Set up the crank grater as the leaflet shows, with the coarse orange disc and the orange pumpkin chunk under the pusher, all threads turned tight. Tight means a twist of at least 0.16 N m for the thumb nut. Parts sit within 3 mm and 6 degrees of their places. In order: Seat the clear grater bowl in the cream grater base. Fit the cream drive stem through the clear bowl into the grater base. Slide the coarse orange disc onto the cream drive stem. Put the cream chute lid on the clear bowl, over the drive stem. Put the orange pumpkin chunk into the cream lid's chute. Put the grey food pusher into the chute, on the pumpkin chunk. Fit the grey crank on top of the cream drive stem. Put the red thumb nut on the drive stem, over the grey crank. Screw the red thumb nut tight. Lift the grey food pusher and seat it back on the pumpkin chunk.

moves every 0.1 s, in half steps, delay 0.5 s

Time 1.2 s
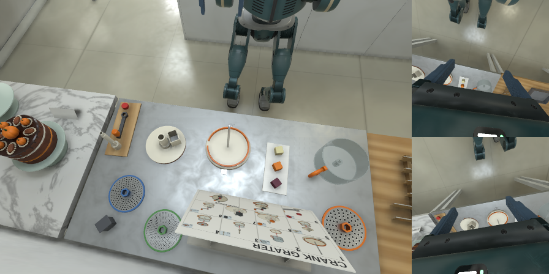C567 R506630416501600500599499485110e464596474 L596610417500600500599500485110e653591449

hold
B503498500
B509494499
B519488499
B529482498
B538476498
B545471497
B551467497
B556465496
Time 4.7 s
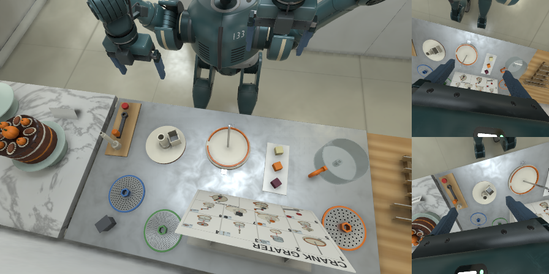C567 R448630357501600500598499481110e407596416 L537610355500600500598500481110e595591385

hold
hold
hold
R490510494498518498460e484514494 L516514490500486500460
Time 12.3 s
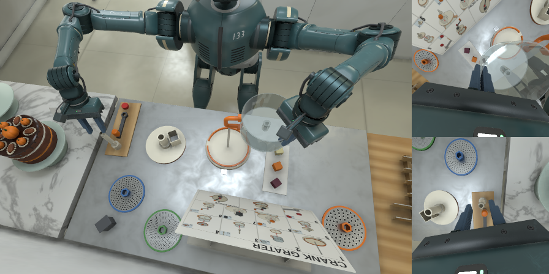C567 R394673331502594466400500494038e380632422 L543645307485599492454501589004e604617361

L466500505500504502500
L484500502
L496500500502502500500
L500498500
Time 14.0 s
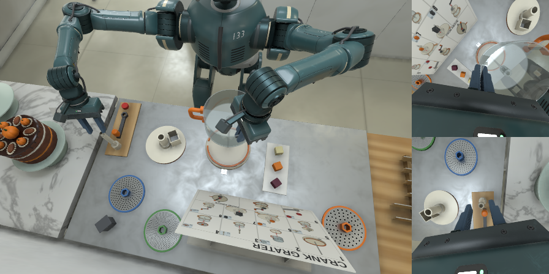C567 R394673331502594466400500494038e380632422 L517645310483598494465499594004e584612354

L500522502
L500530502
L500542500
L500562500502500500500
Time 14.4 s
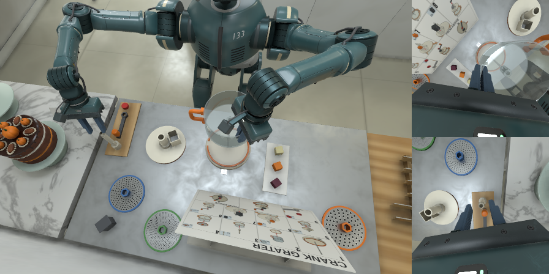C567 R395673331502594466400500494038e380632422 L517647311483598493463500593004e586613354

L500568502
L500564502e512520494
L500564502
L502566502
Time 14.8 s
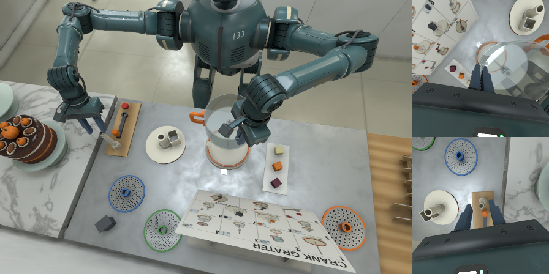C567 R395673331502594466400500494038e380632422 L517651310483598493463500593004e588615353

L502566502
L500564502
L500564502
L500564502
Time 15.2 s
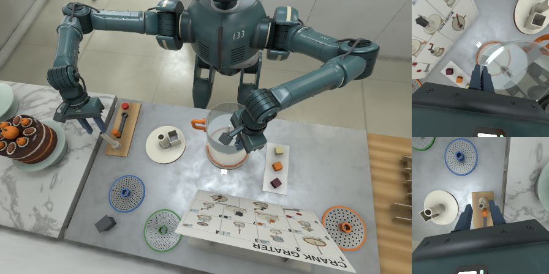C567 R395673331502594466400500494038e380632422 L517665310483598493463500593004e590619351

L500556502
L500546502
L500534502e498508496
L500524502
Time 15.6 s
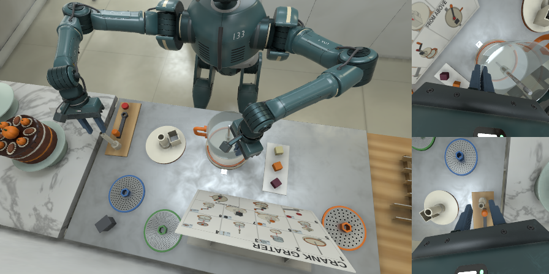C567 R395673331502594466400500494038e380632422 L517679310483598493462500593004e592625350

L500516502
L500516502
L500510502
hold
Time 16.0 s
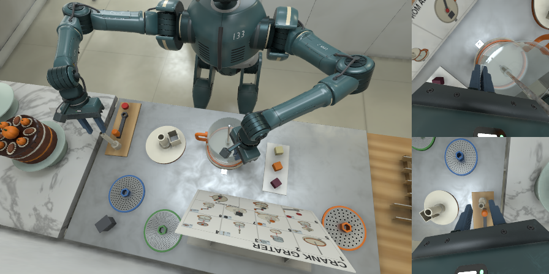C567 R395673331502594466400500494038e380632422 L517691310483598493462500593004e592630348

hold
L500502502500502500519
hold
hold
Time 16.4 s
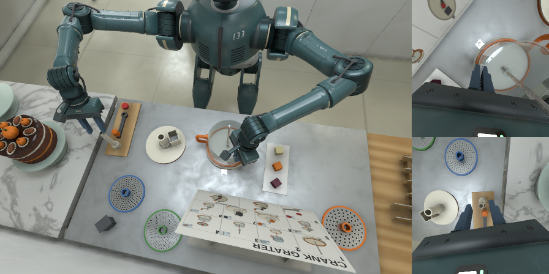C567 R395673331502594466400500494038e380632422 L517695310483598493462500593004e592631347

hold
hold
hold
hold
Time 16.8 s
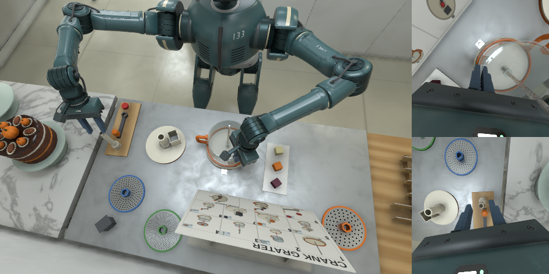C567 R395673331502594466400500494038e380632422 L517696311483598494463500593008e592631347

hold
R500518500500502500500 L504478502
R500536500 L512456500500498500524
R500550502500502500500 L536446483496492502500
R500552502500502500500 L561454465494484502500
R502552502 L581474450492476504500
R500544500500500500462 L589490442492472506500
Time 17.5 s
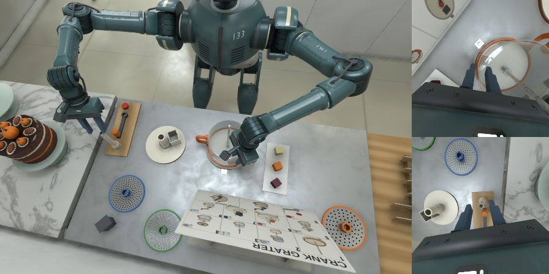C567 R395673331502594466400500494038e380632422 L517696311483598494463500593023e592631347

R500526500e496516498 L595500436492472506500e549512525
Re498510498 L597500436490472504500
R500500500 L595498436490472504500
L595498436490470504500
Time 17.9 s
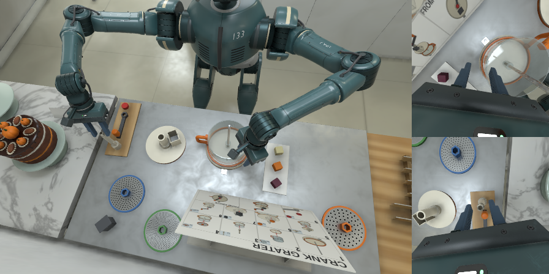C567 R395681331502594466400500495038e379635423 L524687307482598490458501591046e598628350

L595498436490470506500
L595498436490472506500
L595498438490472504500
L595500438490472504500e512508508
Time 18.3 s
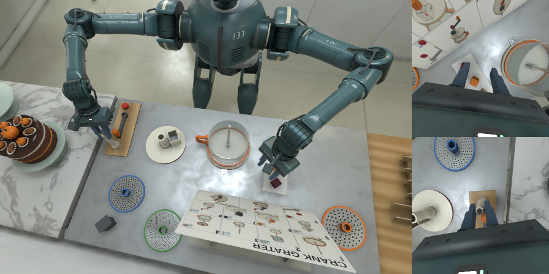C567 R395687331502594466400500495017e378638423 L543685295481596481441504580047e608631356

L595500436490470504500e506506504
L595502436488470506500e502510496
L593516438488470506500
L591530442488470508500
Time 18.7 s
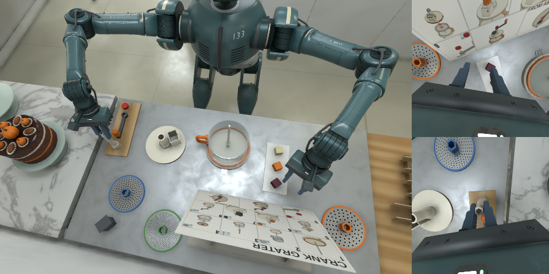C567 R395687331502594466400500495017e378638423 L563685282482594471425506566047e614635359

L583546444488470508500
L575556448488472510500
L559560459490476510500
L545554469492482508500
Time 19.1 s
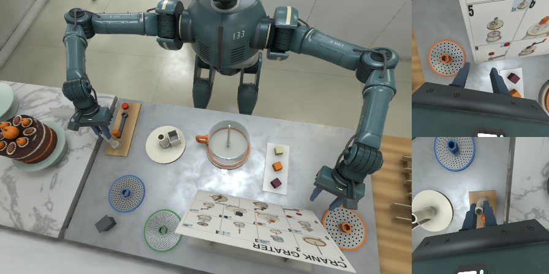C567 R395687331502594466400500495017e378638423 L582685269486591461413507548047e616637360

L528538479494488504500
L516524488494492502500
L508512494
hold
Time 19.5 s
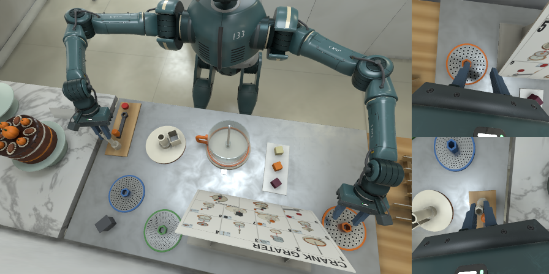C567 R395687331502594466400500495017e378638423 L600694257489587452404504528047e615643358

hold
hold
hold
hold
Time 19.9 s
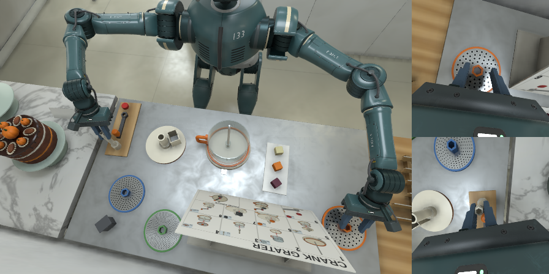C567 R395687331502594466400500495017e378638423 L607702252490584447402500518047e614648356

R500480500
R500460500
R502444500
R510440500
R538444499
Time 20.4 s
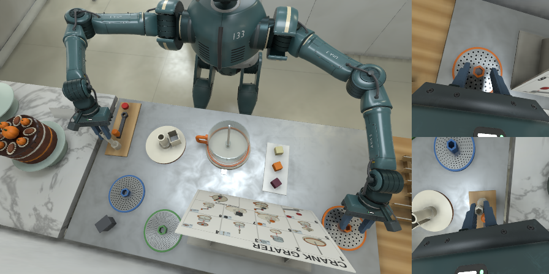C567 R395687331502594466400500495017e378638423 L608703252491584446402501518047e614649356

R572452500500502500500
R596458500
R604462502e523458469
R604464502500502500500e527454467
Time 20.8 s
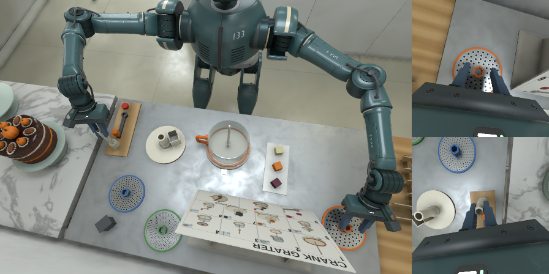C567 R395681331502594466400500495017e379636423 L608703252491584446402501518047e614649356

R604464502e531454465
R604462502e537454463
R606462501e541452461
R606462501500502500500e547452461
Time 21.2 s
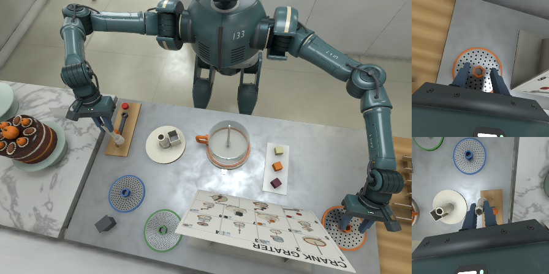C567 R407670331501594466400500496017e381631419 L608703252491584446402501518047e614649356

R604462502e551452461
R604464502e557454461
R604462502e561456463
R604464502500502498500e565458464
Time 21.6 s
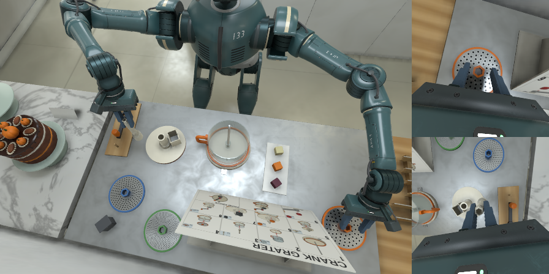C567 R429663332501594466400500497017e388621412 L608703252491584446402501518047e614649356

R604462502e571460466
R604462502e575462468
R604464502498500500500
R606464501498502500500
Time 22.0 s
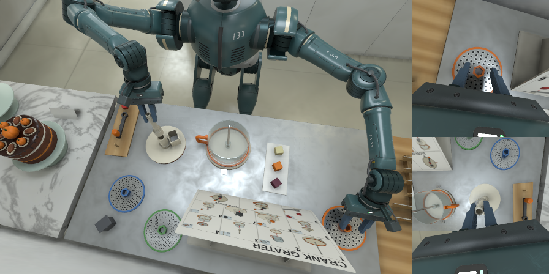C567 R451655332500594466400499498017e398611404 L608703252491584446402501518047e614649356

R606464501
R604462502
R600464502
R588468502
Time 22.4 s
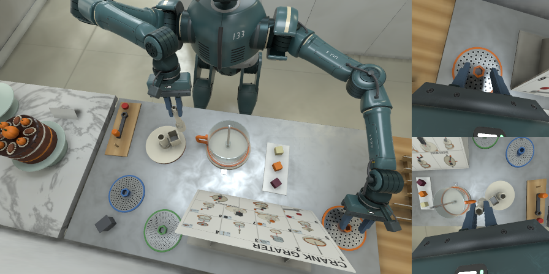C567 R472647333500594467400500499017e413602396 L608703252491584446402501518047e614649356

R572474502498502498500
R550482501
R532490499
R514496500500500500500
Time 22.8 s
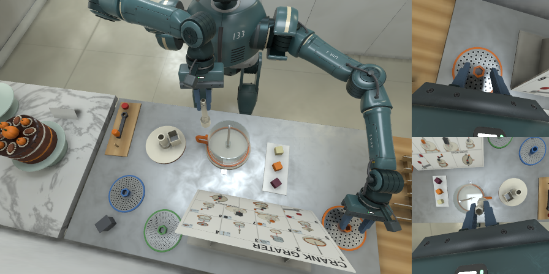C567 R494640333500594466400500500017e431597391 L608703252491584446402501518047e614649356

R504498500
hold
hold
hold
